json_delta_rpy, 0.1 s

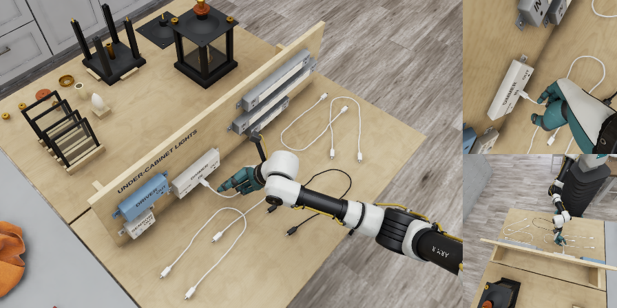R 559 -466 89, 77 44 -46, -2 -70 -71, 13, tips 15 27 125, 15 66 125, 7 43 74, -10 40 66, -22 39 60. Base. Camera 401 68 1058, 14 -55 -82, -97 -24 0

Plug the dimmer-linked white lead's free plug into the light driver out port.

{"arm": {"position": {"x": -2.9, "y": 7.2, "z": -0.1}, "rotation": {"roll": -3.1, "pitch": -1.2, "yaw": 5.7}}}
